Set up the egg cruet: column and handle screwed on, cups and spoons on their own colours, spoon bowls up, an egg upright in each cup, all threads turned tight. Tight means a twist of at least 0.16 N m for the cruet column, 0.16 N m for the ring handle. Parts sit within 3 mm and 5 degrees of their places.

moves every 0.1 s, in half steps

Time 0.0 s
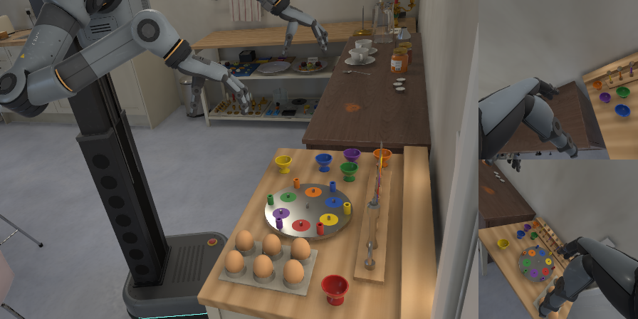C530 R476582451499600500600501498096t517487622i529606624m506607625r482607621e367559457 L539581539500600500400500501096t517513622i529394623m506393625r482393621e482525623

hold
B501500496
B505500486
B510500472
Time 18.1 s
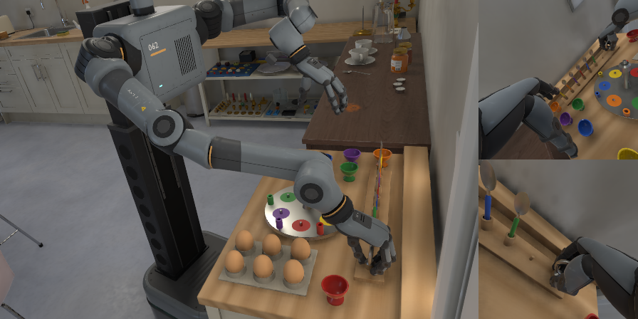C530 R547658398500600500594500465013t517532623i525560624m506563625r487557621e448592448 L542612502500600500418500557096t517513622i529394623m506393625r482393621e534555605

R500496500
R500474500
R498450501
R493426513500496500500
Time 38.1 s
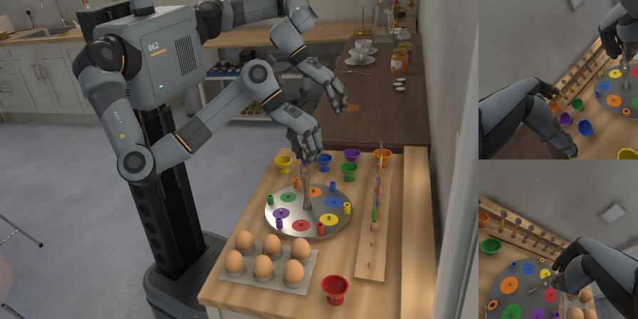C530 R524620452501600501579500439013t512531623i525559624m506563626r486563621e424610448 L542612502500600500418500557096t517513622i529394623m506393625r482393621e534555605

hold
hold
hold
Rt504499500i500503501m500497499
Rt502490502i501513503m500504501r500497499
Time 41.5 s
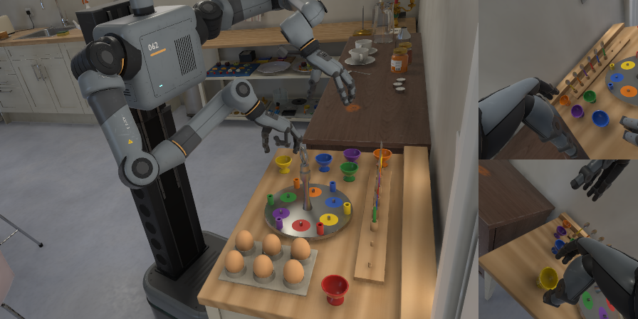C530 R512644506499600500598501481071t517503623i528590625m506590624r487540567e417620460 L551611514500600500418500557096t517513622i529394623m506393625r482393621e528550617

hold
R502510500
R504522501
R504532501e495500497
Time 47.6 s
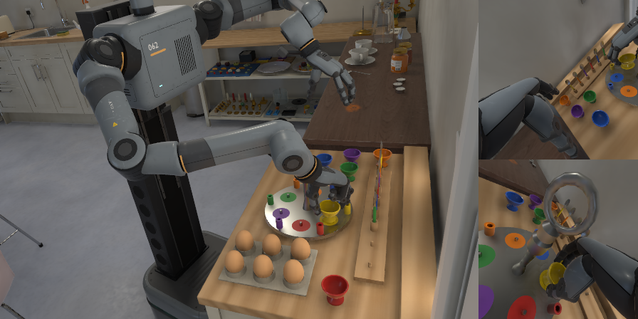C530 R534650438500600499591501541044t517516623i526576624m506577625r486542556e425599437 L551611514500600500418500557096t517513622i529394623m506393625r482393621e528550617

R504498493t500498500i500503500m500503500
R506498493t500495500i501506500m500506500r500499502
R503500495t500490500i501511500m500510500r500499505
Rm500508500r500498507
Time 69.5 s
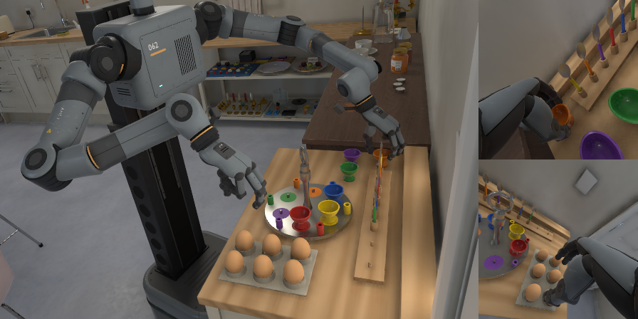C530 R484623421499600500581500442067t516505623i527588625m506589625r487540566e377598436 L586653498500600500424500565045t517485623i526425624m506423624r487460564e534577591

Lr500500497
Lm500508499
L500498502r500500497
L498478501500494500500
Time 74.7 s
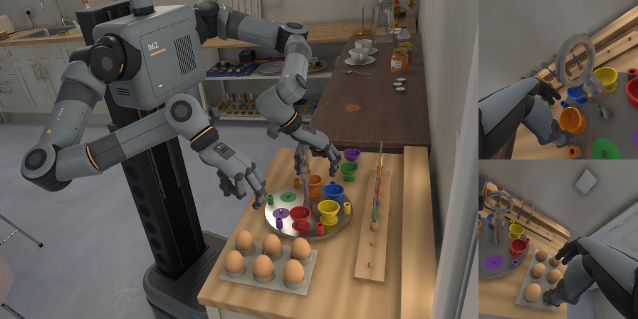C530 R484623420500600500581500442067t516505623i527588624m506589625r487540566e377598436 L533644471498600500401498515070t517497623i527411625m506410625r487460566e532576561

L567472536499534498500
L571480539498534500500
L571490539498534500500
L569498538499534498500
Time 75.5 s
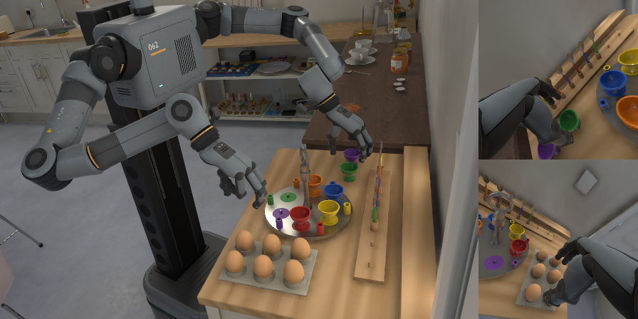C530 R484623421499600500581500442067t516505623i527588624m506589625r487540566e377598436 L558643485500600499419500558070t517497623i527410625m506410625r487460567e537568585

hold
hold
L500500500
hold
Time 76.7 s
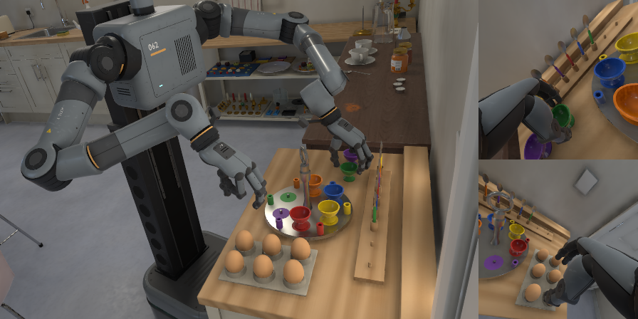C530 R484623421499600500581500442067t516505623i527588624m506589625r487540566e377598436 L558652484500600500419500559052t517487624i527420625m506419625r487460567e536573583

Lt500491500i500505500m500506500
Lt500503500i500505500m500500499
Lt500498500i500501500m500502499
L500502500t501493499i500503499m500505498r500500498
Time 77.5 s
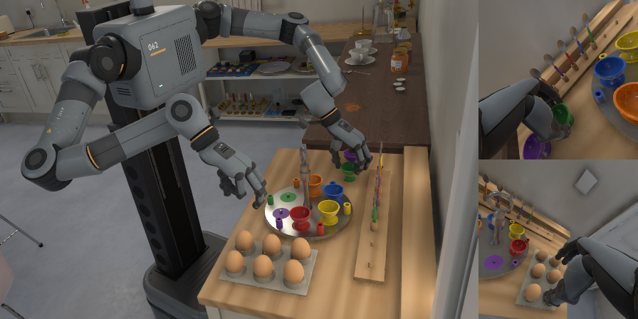C530 R484623421499600500581500442067t516505623i527588625m506589625r487540566e377598436 L558653484500600500419500559045t517484623i526425624m506422625r487460563e536573583

hold
L494490500r500500497
L481472501
L462450496500508500500
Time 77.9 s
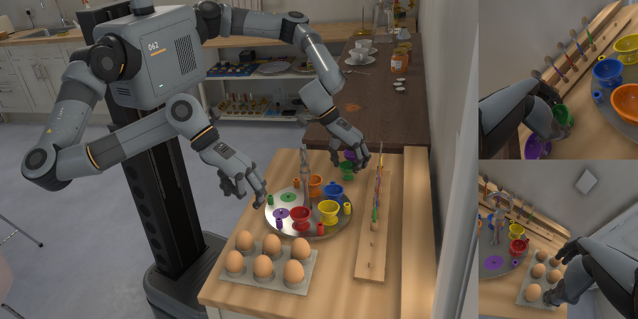C530 R484623421499600500581500442067t516505623i527588624m506589625r487540566e377598436 L557650484500600500419500559044t517485623i526426625m506423625r487460560e536572583

L440436491500522500500r500499497
L425432487500532500500
L418434481500536500500
L417436477500538500500
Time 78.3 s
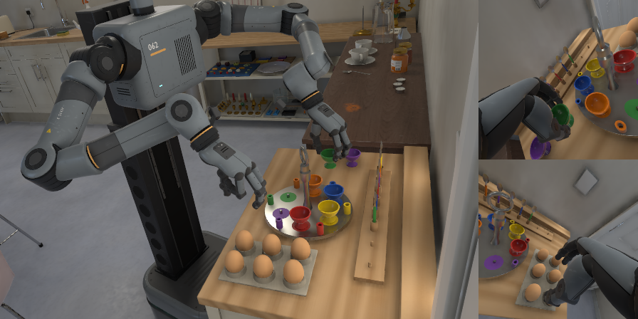C530 R484623421499600500581500442067t516505623i527588625m506589625r487540566e377598436 L542637481500600500433500574044t517485623i526426625m506423625r487459557e537566586

L416436474500538500500r500499499
L415440476502538500500
L412442482502538500500
L409448485500538502500
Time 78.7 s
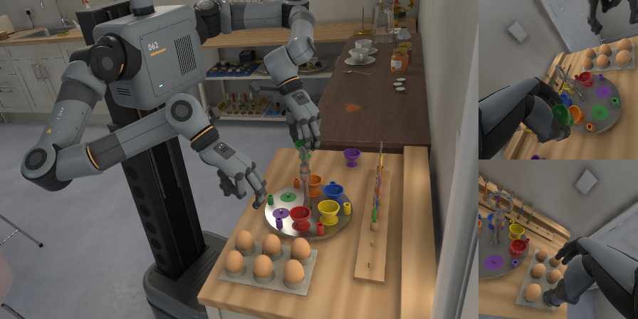C530 R484623421499600500581500442067t516505623i527588624m506589625r487540566e377598436 L523623476501600500457500590044t517485623i526426625m506423625r486458556e538560583

L404460488500538502500
L424496481500528502500
L468544465500514500500
L502572459
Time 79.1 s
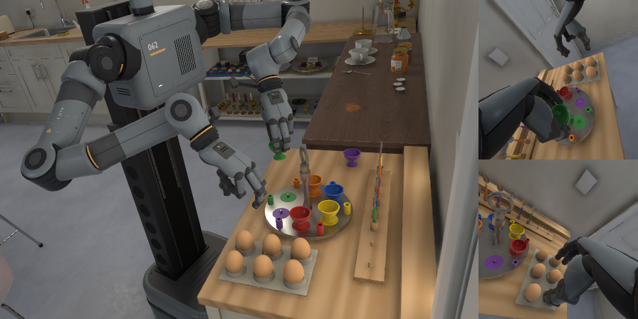C530 R484622421500600500581500442067t516505623i527588625m506589625r487540566e377598436 L508623471500600500476500597044t517485623i526426625m506423625r486458556e538562576

L518568463
L519546476
L511520490
hold
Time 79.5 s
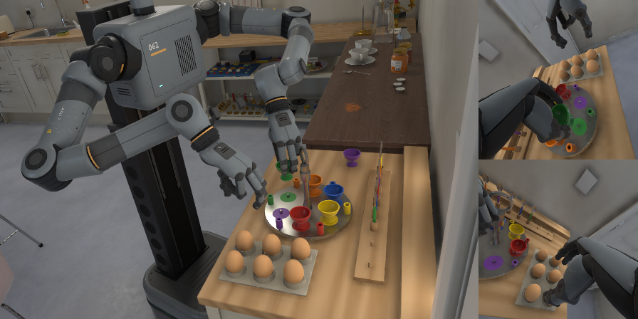C530 R484623421499600500581500442067t516505623i527588624m506589625r487540566e377598436 L512633466500600500476500597044t517485623i526426625m506423625r486458556e537567571

hold
hold
L500516498e498516501
L500532498
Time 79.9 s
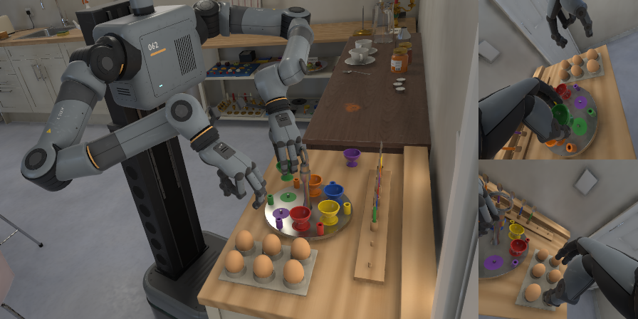C530 R484623421499600500581500442067t516505623i527588624m506589625r487540566e377598436 L512634466500600500476500597044t517485623i526426625m506423625r486458556e536568571

L498546500
L500550500
L500548500
L500538500
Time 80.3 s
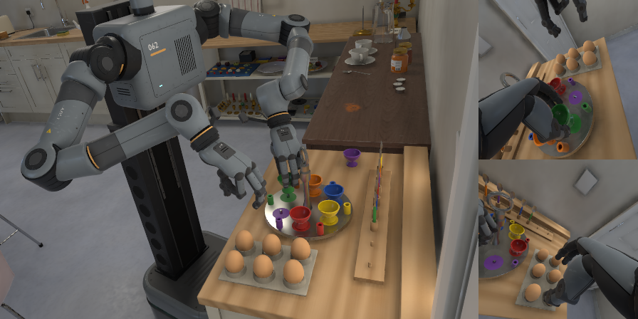C530 R484623421499600500581500442067t516505623i527588624m506589625r487540566e377598436 L511644466500600500476500597044t517485623i526426625m506423625r486458556e535573570

L500530500
L500522502
L500514500
L500510500
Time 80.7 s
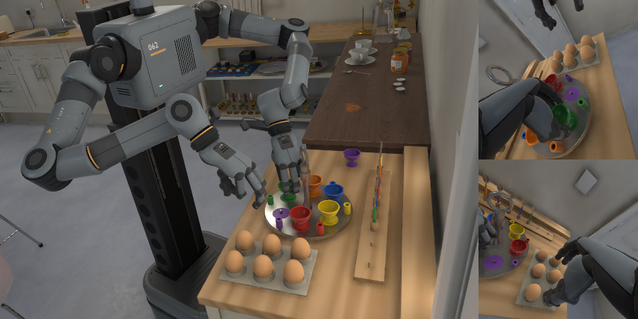C530 R484623421499600500581500442067t516505623i527588624m506589625r487540566e377598436 L511649466500600500476500597044t517485623i526426625m506423625r486458556e534576570

L500506500
hold
hold
L500500500t500494499i500502499m500503499
L500498500t500501500i500499500m500500501
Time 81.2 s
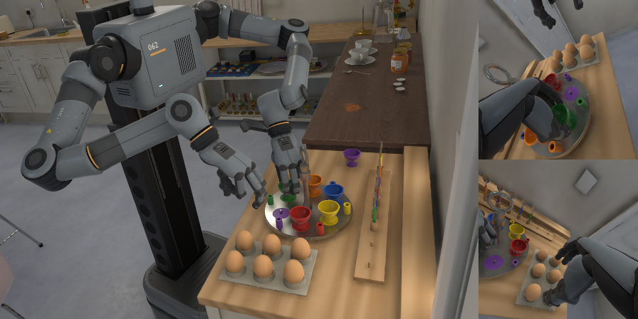C530 R484623421499600500581500442067t516505623i527588625m506589625r487540566e377598436 L511650466500600500476500597043t517484623i526427625m506424625r486458556e534576570

Lm500499500
L498498501t500502500i500498500m500498500
L495498503t500502500i500498500m500498499
L495498503t500503500i500497500m500497500
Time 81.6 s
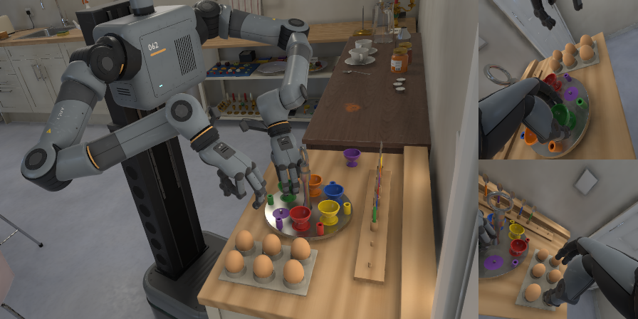C530 R484623421499600500581500442067t516505623i527588624m506589625r487540566e377598436 L511650466500600500476500597047t517487623i526425625m506422625r486458556e534576570

L497500503t500508500i501489500m500492500r500501504
Lt500509500i501487500m500490500r500502506
L500500500t500506500r500502508
Lm500496500
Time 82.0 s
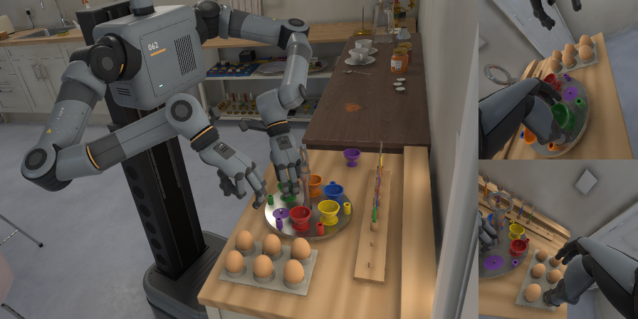C530 R484623421499600500581500442067t516505623i527588625m506589625r487540566e377598436 L511650466500600500476500597066t517495623i527413625m506412625r487460562e534576570

L498496500t500501500r500500504
L498478501t500502500i500498500m500498500
L500458506500498500500r500500502
L508452527500494500500i500499500
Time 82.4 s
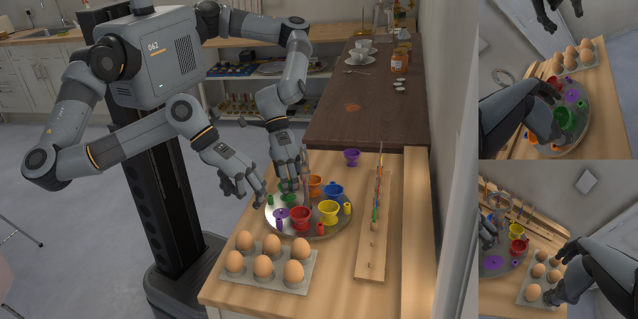C530 R484623421499600500581500442067t516505623i527588624m506589625r487540566e377598436 L510645467500600500475500597070t516496623i527410625m506410625r487460566e535574571

L520462551500488500500
L543478565500486500500
L565494568500484502500
L578502565500484502500
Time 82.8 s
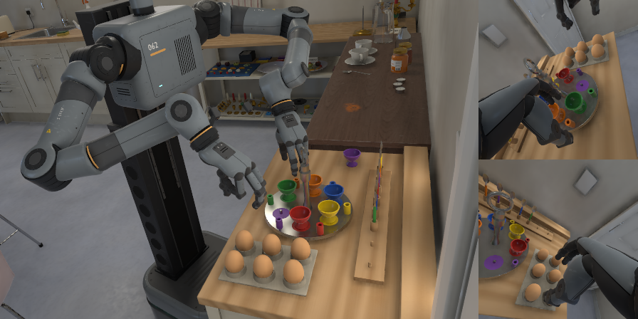C530 R484623421500600500581500442067t516505623i527588624m506589625r487540566e377598436 L519640479500600499466501594071t516497623i528410625m506410625r487460567e537568584

L584504560502484500500
L585504555502484500500
L586504551500484500500
L589502547500484500500
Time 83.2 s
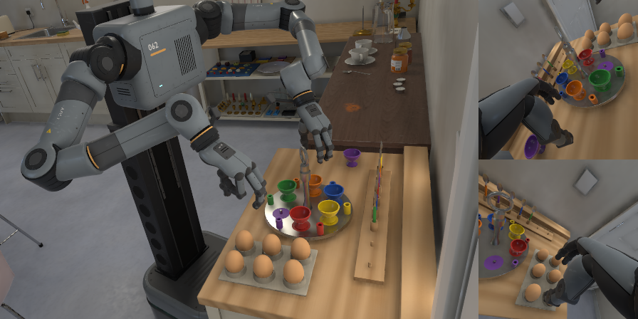C530 R484623421500600500581500442067t516505623i527588625m506589625r487540566e377598436 L535640490499600500456500590071t516497623i528410625m506410625r487460567e536564597

L592502546500484500500
L594502543500484500500
L590504537500486500500
L575510529500490500500
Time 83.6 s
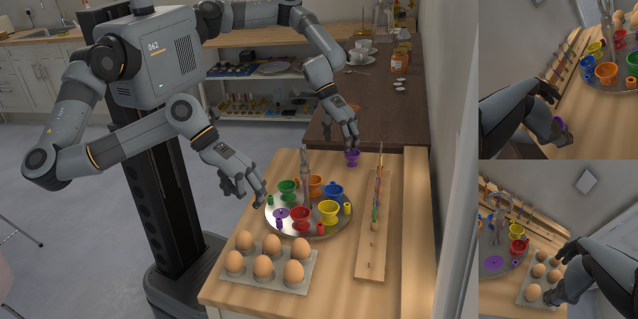C530 R484623421499600500581500442067t516505623i527588624m506589625r487540566e377598436 L557641501499600500445500584071t516497623i528410625m506410625r487460567e534562604

L554514522500494500500
L530508514
hold
L500500500
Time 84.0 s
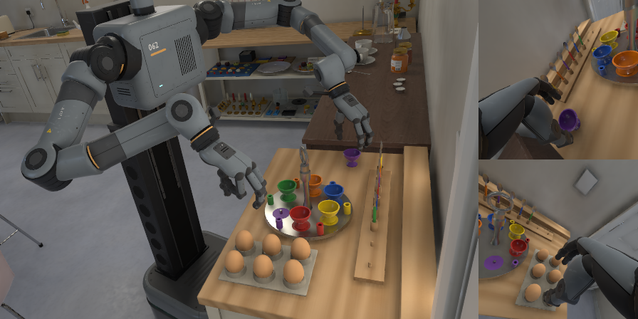C530 R484623421499600500581500442067t516505623i527588624m506589625r487540566e377598436 L564643504499600500443500582071t516497623i528410625m506410625r487460567e534562604

hold
L500502500
L500512498
L499524496
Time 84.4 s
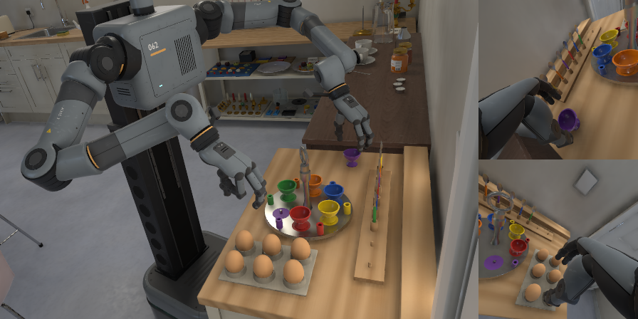C530 R484623421499600500581500442067t516505623i527588625m506589625r487540566e377598436 L564644504499600500443500582071t516497623i528410625m506410625r487460567e534563604

L499532498500500498500
L500536500t500497500i500502500m500503500
L500532500t500491500i499508500m500508500
L500524500t500487500i499512500m500512500
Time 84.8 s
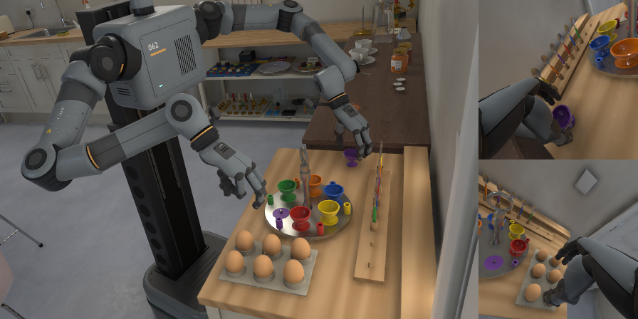C530 R484623421499600500581500442067t516505623i527588625m506589625r487540566e377598436 L564652503500600500443500582061t516492624i527415625m506414625r487460567e534566602

L500512500t500488500i499512500m500512500
Lt500489500i499511500m500511500
Lt501500500i500500499m500501500
Lt501496500i500499500m500501499r500500498
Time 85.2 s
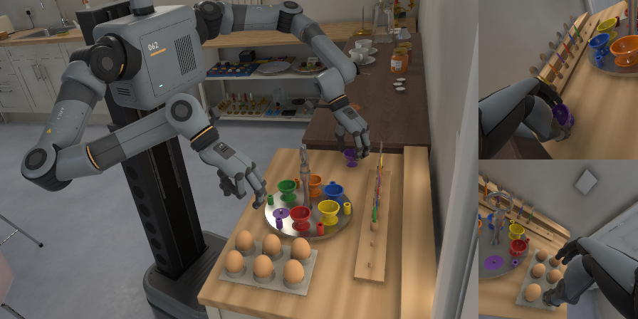C530 R484623421499600500581500442067t516505623i527588624m506589625r487540566e377598436 L564653503500600500443500582048t517486624i526423625m506422625r487460567e534567602

L500502500t501490498i500501499m500503498r500500497
Li500503500
Lt500488499i499507500m500508499r500500497
Lt500490499r500500497
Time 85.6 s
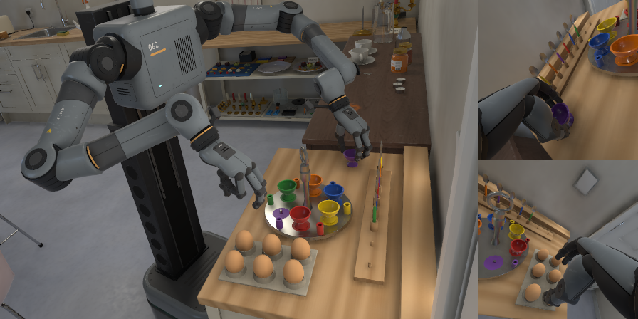C530 R484623421499600500581500442067t516505623i527588625m506589625r487540566e377598436 L564653503500600500443500582045t517484623i526423625m506421624r487460563e534567602

Lm500509499
Lt500489499i500505499r500500497
L498498500
L489484493
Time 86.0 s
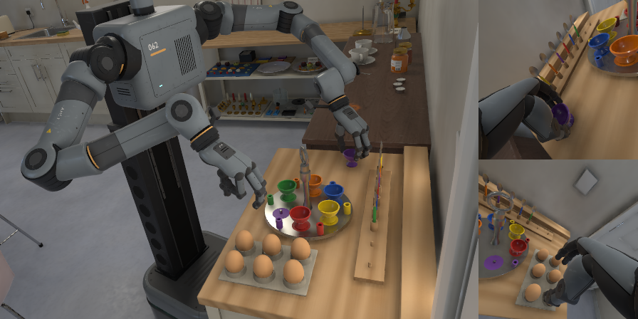C530 R484623421499600500581500442067t516505623i527588625m506589625r487540566e377598436 L564653503500600500443500582045t516484624i526424625m506422625r487460560e534567602

L477468484t501488498m500507498r500499498
L455456474
L434454467500502500500
L419454463500506500500r500499498
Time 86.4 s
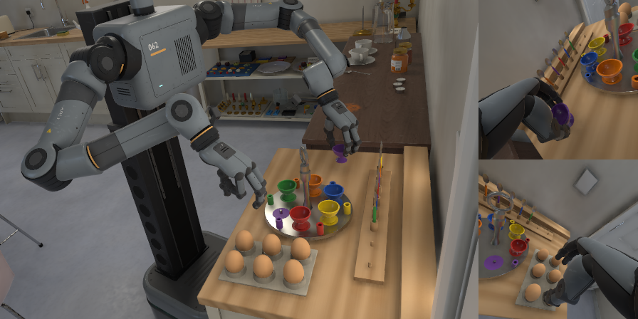C530 R484623421499600500581500442067t516505623i527588625m506589625r487540566e377598436 L553644497500600500444500583044t517484623i526424625m506422624r487459558e535564601

L415456462500512500500
L415456462500518500500
L412458463502524500500
L412458463502524500500
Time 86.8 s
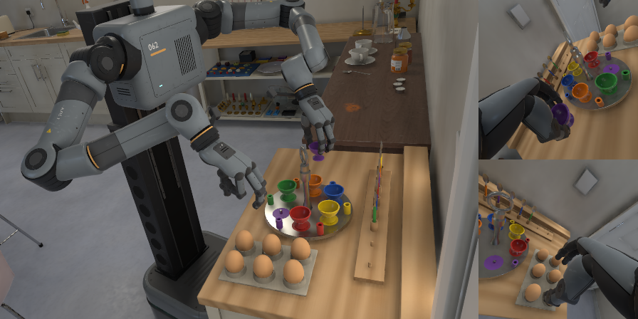C530 R484623421499600500581500442067t516505623i527588624m506589625r487540566e377598436 L537636490501600500454501589044t517484623i526424625m506422624r487458557e536562597

L415458460500524500500
L416460456500524502500
L417460452500524502500
L421464447500524500500
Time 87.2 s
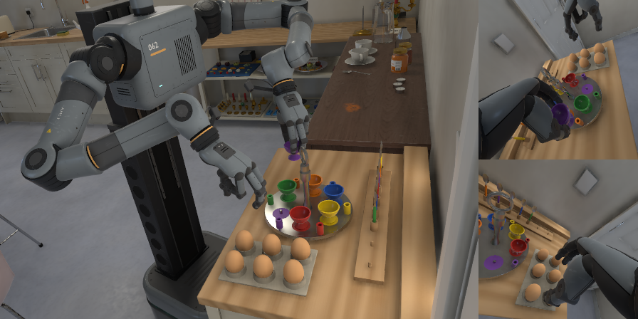C530 R484623421499600500581500442067t516505623i527588624m506589625r487540566e377598436 L519627481500600500470500595044t517484623i526424625m506422624r487458557e538562587

L425470438500524500500
L436484426500524500500
L447498416500522500500
L468522415500516500500
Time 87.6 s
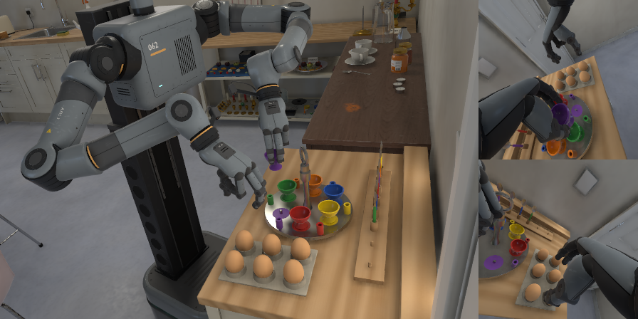C530 R484623421499600500581500442067t516505623i527588625m506589625r487540566e377598436 L504623463500600500489500599044t517484623i526424625m506422624r487458557e537563570

L488538418500510502500
L503546433
L510540451498500500500
L508524475
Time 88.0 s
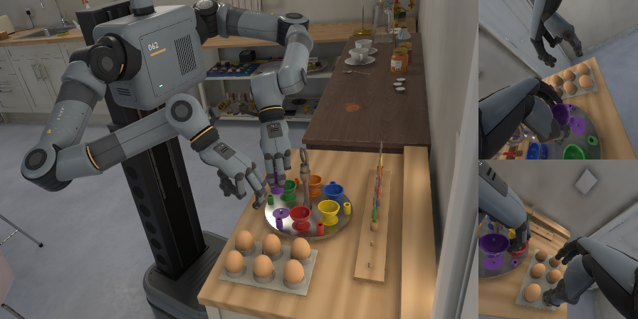C530 R484623420499600500581500442067t516505623i527588624m506589625r487540566e377598436 L504632449500600501492499600044t517484623i526424625m506422624r487458557e533569556

hold
L501502502t500488499r500499500
hold
hold
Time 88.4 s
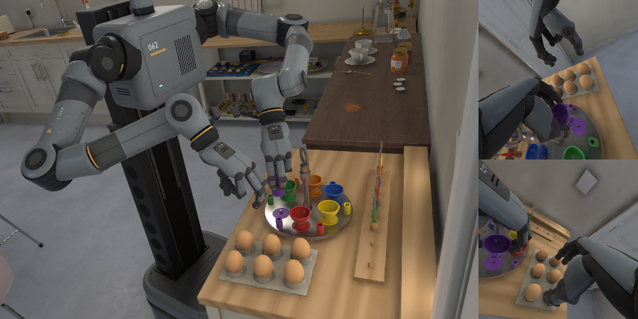C530 R484623421499600500581500442067t516505623i527588624m506589625r487540566e377598436 L505633449500600500492500600045t516484624i526424625m506422624r486457556e532569556

hold
L502514500500500498500
L504530501502500499500
L502546500
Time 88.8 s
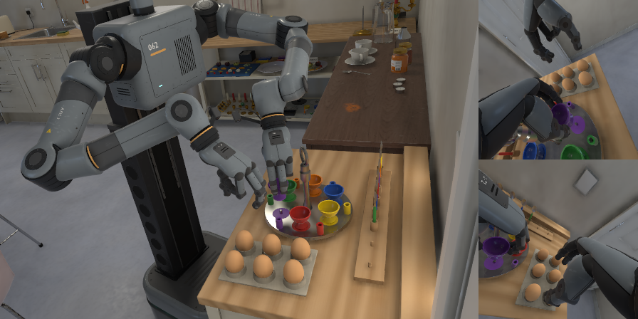C530 R484623421499600500581500442067t516505623i527588624m506589625r487540566e377598436 L505637449500600501492499600045t516484624i526424625m506422624r486457556e532571555

L500550498
L500546498
L500538500
L500528500
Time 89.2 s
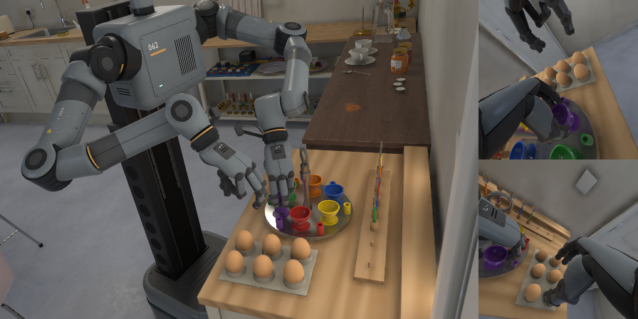C530 R484623421499600500581500442067t516505623i527588624m506589625r487540566e377598436 L505646449500600501492499600044t516484624i526424625m506422624r486457556e530575554

L502520500
L500516500
L500512502
L500506502
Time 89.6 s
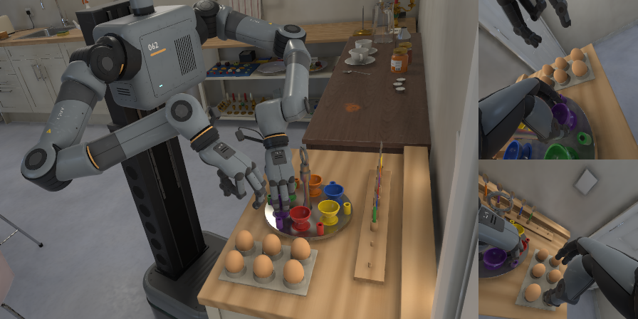C530 R484623421499600500581500442067t516505623i527588624m506589625r487540566e377598436 L505650449500600501492499600043t516483624i526425624m506423624r486457556e529577554

hold
hold
L500498500t500494500i500502500m500503500
Lt500501500i500501500m500501500
L498496500i500499500m500499500
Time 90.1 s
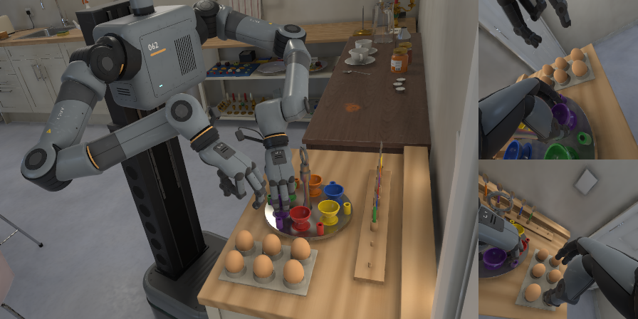C530 R484623421499600500581500442067t516505623i527588624m506589625r487540566e377598436 L505650449500600501492499600045t516485624i526424625m506422625r486457556e529577554

L494498499t500501500i500498500m500498500
L492498498t500501500i500497500m500498500
L492500500t500502500i500497500m500497500
Lt501508500i501491500m500492500r500501504
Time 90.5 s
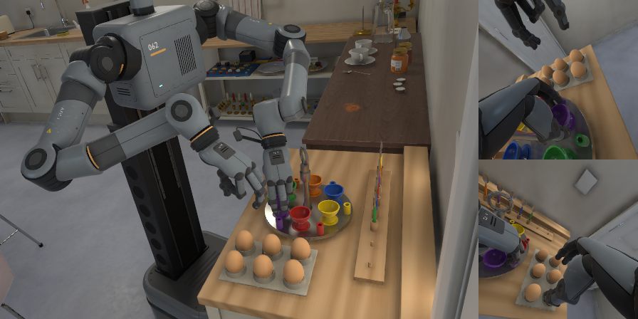C530 R484623421499600500581500442067t516505623i527588624m506589625r487540566e377598436 L504649449500600501492499600050t516487624i526421625m506419625r486457557e529577553

Lt501509500i501490500m500491500r500501505
Lr500501505
Lm500497500r500501505
R499498498 L498496501t500496500i500504500m500503500r500502506
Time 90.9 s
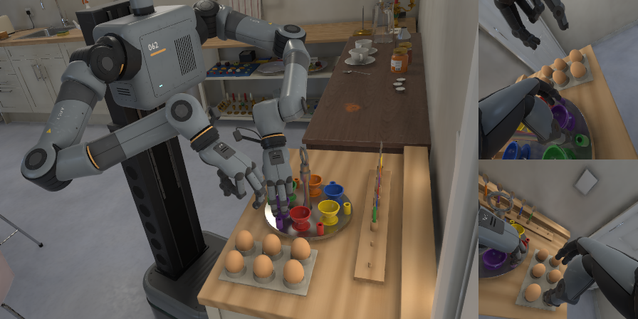C530 R484623421499600500581500442067t516505623i527588625m506589625r487540566e377598436 L504649449500600501492499600067t517495624i527412625m506411625r487459563e529577553

R488494482500494500500 L497476505t500490500i499510500m500510500
R474490464500486500500 L494456515t500488500i499512500m500512500
R458486444500478500500 L495446544500494500500t500489500i499512500m500512500
R449482431500474500500 L500446574502488500500t500490500i499512500m500512500
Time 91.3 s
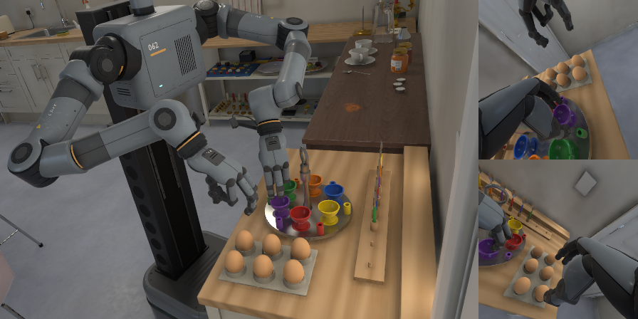C530 R478620411499600500588500452067t516505623i527588624m506589625r487540566e371594436 L503640456500600501489499599041t517482624i526425625m506425625r487460567e532572557

R446486427500472500500 L517454589502476500500t500491500i500505500m500505500e528472577
R448494427500472500500 L537466590500466500500t500498500i500505500m500505500e522480584
R458512440500476500500 L559476583500462500500t500497500m500503500
R471526460500480500500 L574478573502462500500t500498499r500500499
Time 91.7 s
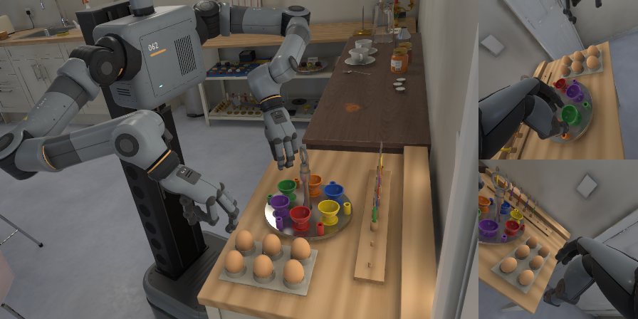C530 R468621398500600500595500470067t516505623i527588625m506589625r487540566e363588436 L511633474500600500466500594029t517477624i525432625m506431625r487460567e537567575

R486520480 L585482557501460502500t501493498i500504499m500504499r500499498
R497508495500496502500 L594484543500460500500t500498500i500501500m500501500r500499500
L600484528500462500500r500500501
L604484514500462500500i500498501
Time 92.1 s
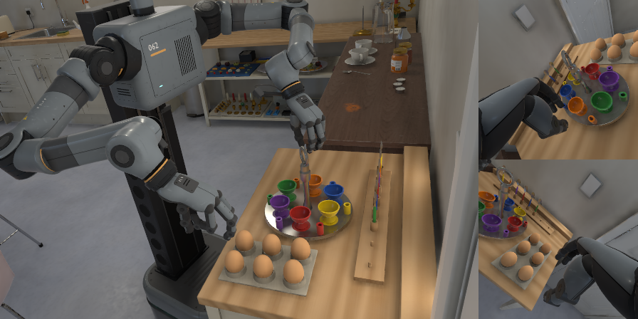C530 R467623396499600500596501474067t516505623i527588624m506589625r487540566e363587437 L532629482499600500440499580025t517474624i525433625m506433625r487460567e538563586

L604484497500462500500i500499500m500499500
L602486487500462500500
L599486476500462500500
L597484469500462498500
